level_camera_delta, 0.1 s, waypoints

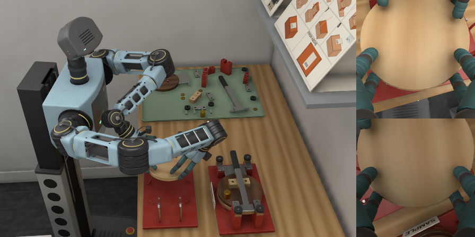R 12 1118 1129, -48 86 20, 37 -1 93, 96, tips 19 -56 131, 19 56 131, -19 56 131, -19 -56 131. L -94 1118 1159, 65 75 -13, -20 0 -98, 96, tips 19 56 131, 19 -56 131, -19 -59 131, -19 57 131. Base. Camera 1282, 0 63 78, 100 0 0

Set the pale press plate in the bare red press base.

R494500502500499502499t500500500i500501500m500471501r500526501 L506500500500500498499i500499500m500546499r500456499 B501497499
